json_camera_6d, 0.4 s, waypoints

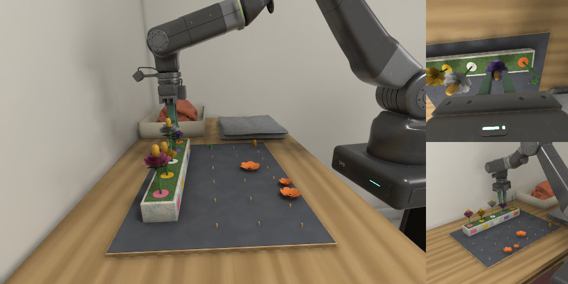R -119 -51 685, 4 95 32, -2 -32 95, 23. Camera 309, -3 -95 -33
{"arm": {"position": [-0.119, -0.051, 0.685], "rotation": [-0.999, 0.041, -0.010, -0.023, -0.322, 0.946], "gripper": 0.023}}

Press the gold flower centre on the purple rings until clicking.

{"arm": {"position": [-0.119, -0.064, 0.681], "rotation": [-0.999, 0.040, -0.011, -0.023, -0.323, 0.946], "gripper": 0.023}}
